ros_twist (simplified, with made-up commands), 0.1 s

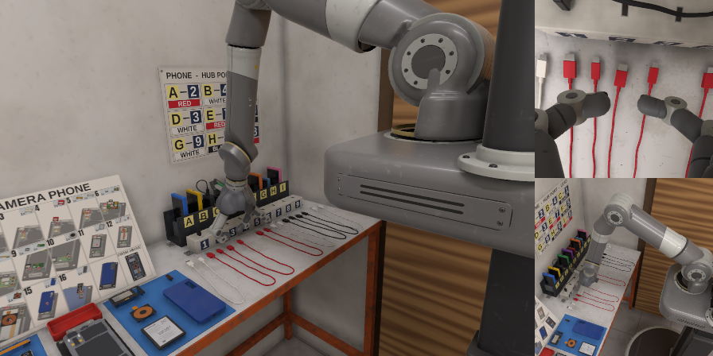R 621 -38 834, 27 -7 -96, 1 -100 8, 27, tips 0 -26 158, 30 125 157, 0 24 160, -30 125 157. Base. Camera -108 535 1267, 68 -68 -27, -72 -70 -4

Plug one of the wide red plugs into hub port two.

twist: {linear: {x: 0.014, y: 0.006, z: -0.072}, angular: {x: 0.08, y: -0.02, z: -0.08}}
gripper: {position: 0.027}
thumb: {thumb_x: 0.000, thumb_y: 0.000, thumb_z: 0.000}
index: {index_x: 0.000, index_y: 0.000, index_z: 0.000}
middle: {middle_x: 0.000, middle_y: 0.000, middle_z: 0.000}
ring: {ring_x: 0.000, ring_y: 0.000, ring_z: 0.000}
cmd_vel: {linear: {x: 0.000, y: 0.000}, angular: {z: 0.00}}
